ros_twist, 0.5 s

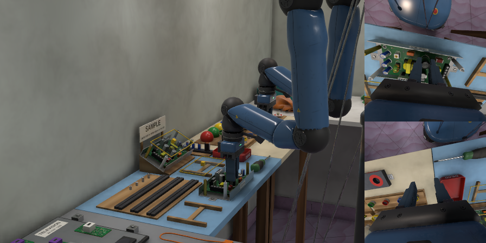R 369 -305 119, 0 0 -100, -9 100 0, 45. L 316 113 47, -1 0 -100, -9 100 0, 20. Base. Camera -392 1637 650, 49 -84 -24, -86 -50 -1

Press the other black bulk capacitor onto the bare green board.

right_twist: {linear: {x: 0.000, y: 0.000, z: 0.000}, angular: {x: 0.00, y: 0.00, z: 0.00}}
right_gripper: {position: 0.045}
left_twist: {linear: {x: 0.000, y: 0.002, z: -0.014}, angular: {x: 0.00, y: 0.00, z: 0.00}}
left_gripper: {position: 0.000}
cmd_vel: {linear: {x: 0.000, y: 0.000}, angular: {z: 0.000}}
